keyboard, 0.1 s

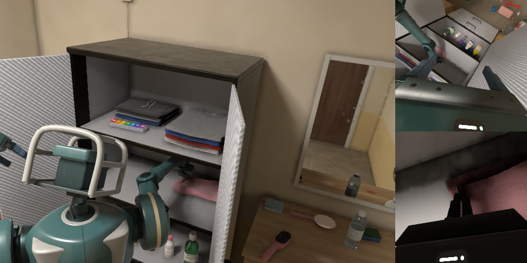R 10 948 1472, 14 88 46, 92 6 -39, 6. L -589 586 941, 53 78 34, -84 44 31, 110. Camera 1799, 3 41 91, 100 -8 0

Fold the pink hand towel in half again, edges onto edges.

R> r9 w1 i1 l1 x6
